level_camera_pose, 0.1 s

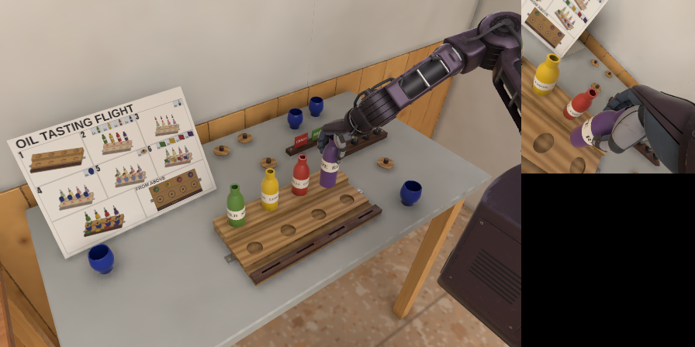R 172 586 736, 0 100 0, -57 0 82, 37, tips 12 15 104, 18 64 105, 4 65 106, -10 59 102, -23 61 92. Base. Camera 766, 0 66 75, 100 0 0
R543647434500600500443500582037t500500500i500500500m500500500r500500500l500500500 B500500500

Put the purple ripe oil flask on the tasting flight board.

R545649446500600500444500583022t501519496i499490498m500492498r500498499
